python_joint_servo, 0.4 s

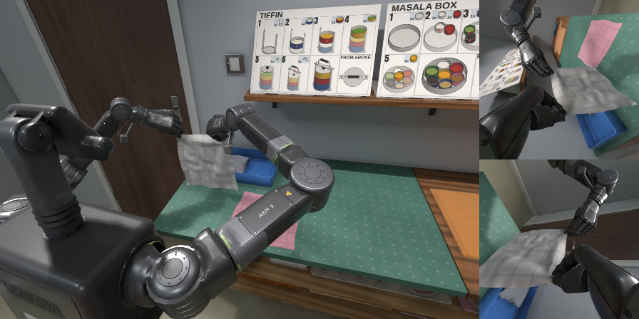R joints 106 37 -83 90 99 -45 -52, 611 -52 1053, 64 11 -76, -6 99 10, 0, tips 14 41 125, 21 53 126, 4 51 126, -13 47 122, -27 49 110. L joints 77 38 -39 97 77 -73 -52, 600 140 1054, 65 -4 -76, -5 99 -10, 0, tips 15 -47 125, 22 -56 127, 4 -54 125, -13 -47 122, -28 -49 109. Torso joints 216. Base. Camera -145 -432 1509, 77 32 -55, 34 -94 -7
right.servo_j([1.848, 0.651, -1.455, 1.575, 1.726, -0.791, -0.901])
right.gripper.move(0.000)
right.move_thumb(0.014, 0.041, 0.125)
right.move_index(0.021, 0.053, 0.126)
right.move_middle(0.004, 0.051, 0.126)
right.move_ring(-0.013, 0.047, 0.122)
right.move_little(-0.027, 0.049, 0.110)
left.servo_j([1.347, 0.655, -0.679, 1.685, 1.352, -1.266, -0.908])
left.gripper.move(0.000)
left.move_thumb(0.015, -0.047, 0.125)
left.move_index(0.022, -0.056, 0.127)
left.move_middle(0.004, -0.054, 0.125)
left.move_ring(-0.013, -0.047, 0.122)
left.move_little(-0.028, -0.049, 0.109)
torso.move(0.216)
base.move(0.000, 0.000, 0.000)

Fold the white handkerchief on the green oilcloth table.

right.move_thumb(0.017, 0.066, 0.114)
right.move_index(0.020, 0.037, 0.119)
right.move_middle(0.004, 0.044, 0.122)
right.move_ring(-0.013, 0.048, 0.122)
left.gripper.move(0.001)
left.move_thumb(0.018, -0.072, 0.114)
left.move_index(0.020, -0.038, 0.120)
left.move_middle(0.004, -0.049, 0.122)
left.move_ring(-0.012, -0.047, 0.122)
